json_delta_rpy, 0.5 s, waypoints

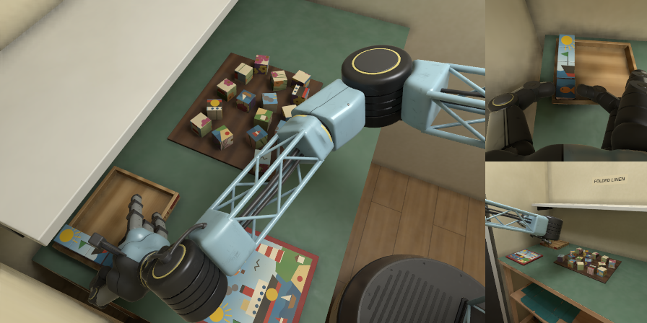R 798 432 69, 71 10 -70, 16 -99 2, 36, tips 0 -31 158, 30 116 164, 0 28 160, -30 112 167. Camera 482 459 738, 29 -45 -84, -83 -56 1

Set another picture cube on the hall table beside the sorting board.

{"arm": {"position": {"x": -98.2, "y": -80.2, "z": 21.6}, "rotation": {"roll": -5.3, "pitch": 25.7, "yaw": 14.0}, "grip": 0.26, "thumb": {"thumb_x": 0.0, "thumb_y": -1.9, "thumb_z": 0.0}, "index": {"index_x": 0.0, "index_y": 7.6, "index_z": -6.7}, "middle": {"middle_x": 0.0, "middle_y": 1.3, "middle_z": -0.1}, "ring": {"ring_x": 0.0, "ring_y": 12.1, "ring_z": -9.0}}}
